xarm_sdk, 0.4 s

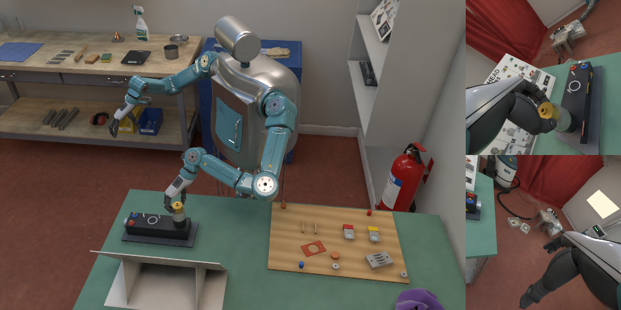R 472 -315 249, 0 0 -100, 100 0 0, 96, tips 15 -12 123, 21 106 124, 4 106 125. L 475 172 179, -1 1 -100, -99 -15 0, 32, tips 16 -23 124, 24 -70 125, 7 -71 125. Base. Camera 866 1157 1283, -43 -64 -64, -83 56 -1
right.set_servo_cartesian([471.5, -314.7, 249.3, 180.0, 0.0, 90.1])
right.set_gripper_position(850)
right.move_thumb(15.0, -12.0, 123.1)
right.move_index(21.2, 105.6, 124.3)
right.move_middle(4.0, 106.3, 125.3)
left.set_servo_cartesian([475.4, 172.0, 178.7, 179.7, 0.7, -81.2])
left.set_gripper_position(287)
left.move_thumb(15.8, -22.8, 124.3)
left.move_index(23.7, -69.6, 125.0)
left.move_middle(6.5, -70.8, 125.2)
base.move(0.0, 0.0, 0.0)

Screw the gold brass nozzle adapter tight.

right.set_servo_cartesian([471.7, -314.8, 249.2, 180.0, 0.0, 90.0])
left.set_servo_cartesian([475.8, 172.8, 178.4, 179.8, 0.3, -128.0])
left.set_gripper_position(147)
left.move_thumb(16.5, -43.9, 118.5)
left.move_index(22.9, -59.8, 123.2)
left.move_middle(5.7, -61.1, 121.5)
